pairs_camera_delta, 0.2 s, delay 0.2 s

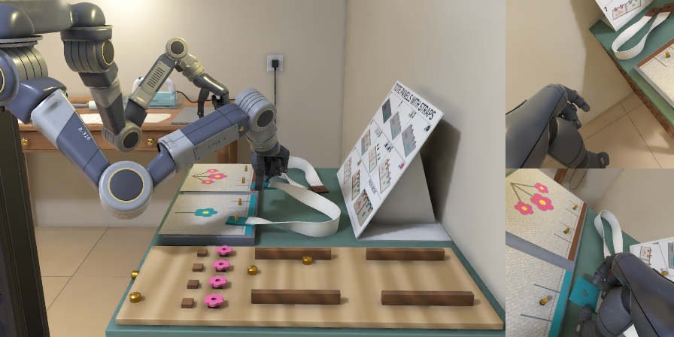R 26 44 1228, 2 95 31, 28 -30 91, 20, tips 17 22 107, 17 71 108, 6 45 63, -10 42 56, -22 42 51. L -113 -156 1632, 2 95 30, -100 0 5, 46, tips 15 -5 124, 15 -89 125, 6 -44 74, -10 -40 66, -21 -39 59. Base. Camera 473, -1 -95 -30

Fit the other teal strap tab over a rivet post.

R: position x=-28 y=+14 z=-8 rotation rx=+0.0 ry=-12.1 rz=-3.4 grip=-15 thumb thumb_x=+0 thumb_y=+3 thumb_z=-1 index index_x=+1 index_y=-5 index_z=-2 middle middle_x=+0 middle_y=+0 middle_z=+0 ring ring_x=+0 ring_y=-1 ring_z=+1 little little_x=+0 little_y=+0 little_z=+1 | L: position x=+0 y=+0 z=+0 grip=-1 thumb thumb_x=+0 thumb_y=+0 thumb_z=+0 index index_x=+0 index_y=+0 index_z=+0 middle middle_x=+0 middle_y=+0 middle_z=+0 ring ring_x=+0 ring_y=+0 ring_z=+0 little little_x=+0 little_y=+0 little_z=+0 | base forward=+0 left=+0 turn_left=+0.0
